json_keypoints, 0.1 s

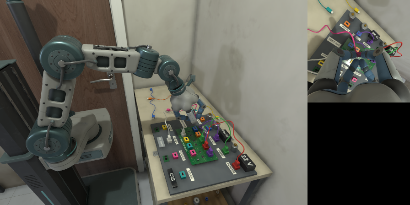R 540 -126 133, 44 0 -90, -11 -99 -6, 12, tips 0 -20 156, 20 0 156, 0 11 151, -10 0 151. Base. Camera 295 -598 562, 14 82 -56, 98 -20 -5
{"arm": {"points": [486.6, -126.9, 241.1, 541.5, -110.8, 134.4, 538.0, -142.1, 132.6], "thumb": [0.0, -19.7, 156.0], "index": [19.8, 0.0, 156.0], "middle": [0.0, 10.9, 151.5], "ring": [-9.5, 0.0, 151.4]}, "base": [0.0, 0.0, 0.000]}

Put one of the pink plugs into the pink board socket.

{"arm": {"points": [452.3, -160.9, 220.2, 511.3, -151.0, 115.7, 503.3, -168.8, 111.4], "thumb": [0.0, -9.3, 151.3], "index": [3.0, -2.0, 147.1], "middle": [0.0, 5.0, 148.3], "ring": [-3.7, 0.0, 148.2]}}
